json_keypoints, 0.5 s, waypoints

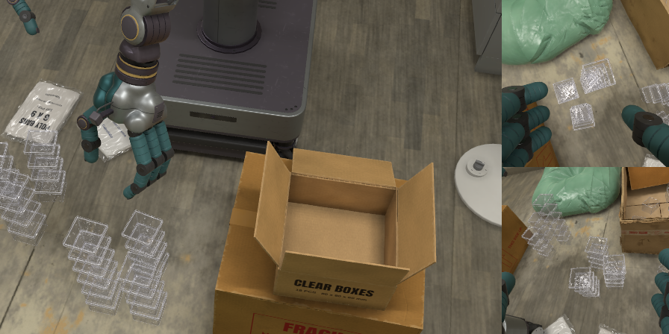R 387 -582 526, 72 31 -62, 19 -95 -25, 202, tips 0 -119 232, 37 116 235, 0 116 235, -37 116 235. L 760 -152 558, 36 -16 -92, -42 -91 0, 105, tips 0 68 232, 37 -65 235, 0 -65 235, -37 -65 235. Camera 1605 172 1826, -58 -2 -82, -13 99 6
{"right": {"points": [300.3, -618.7, 600.4, 365.7, -476.7, 553.1, 408.2, -687.3, 498.7], "thumb": [0.0, -119.0, 232.1], "index": [36.8, 116.4, 234.7], "middle": [0.0, 116.4, 234.7], "ring": [-36.8, 116.4, 234.7]}, "left": {"points": [717.6, -132.7, 668.8, 733.9, -209.2, 558.3, 786.9, -95.5, 558.6], "thumb": [0.0, 68.5, 232.0], "index": [36.8, -65.3, 234.7], "middle": [0.0, -65.3, 234.7], "ring": [-36.8, -65.3, 234.7]}}

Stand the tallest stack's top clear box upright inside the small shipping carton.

{"right": {"points": [300.5, -618.4, 599.9, 365.9, -476.3, 552.8, 408.6, -687.0, 498.5]}, "left": {"points": [734.9, -202.7, 526.7, 793.1, -280.7, 432.4, 821.0, -157.9, 432.2], "thumb": [0.0, 68.8, 232.0], "index": [36.9, -65.6, 234.8], "middle": [0.0, -65.6, 234.8], "ring": [-36.9, -65.6, 234.8]}}
